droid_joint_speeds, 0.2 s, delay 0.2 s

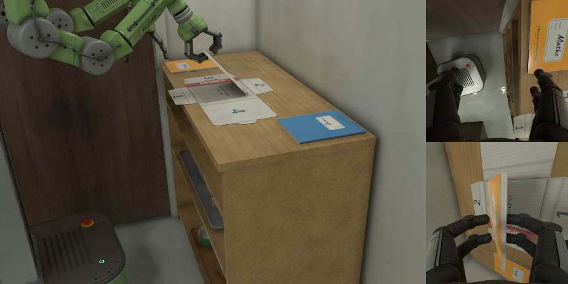R joints -16 -2 51 75 128 118 -19, 609 -105 126, 49 -8 -87, -85 14 -50, 20, tips 18 -18 129, 18 18 128, -18 18 128, -18 -17 129. L joints 0 -21 78 57 118 150 -80, 478 198 75, 1 0 -100, 95 -31 1, 126, tips 18 74 147, 18 -74 147, -18 -74 147, -18 74 147. Torso joints 649. Base. Camera 11 -1480 545, 35 83 -44, 91 -42 -5

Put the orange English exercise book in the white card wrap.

[-0.04, -0.17, -0.13, 0.13, 0.11, -0.14, 0.15, 0.74, 0.000, -0.008, 0.004, 0.000, 0.014, 0.004, 0.000, 0.011, 0.004, 0.000, -0.006, 0.003, 0.00, 0.00, 0.00, 0.00, 0.00, 0.00, 0.00, 0.00, 0.000, 0.000, 0.000, 0.000, 0.000, 0.000, 0.000, 0.000, 0.000, 0.000, 0.000, 0.000, 0.000, 0.000, 0.000, 0.00]
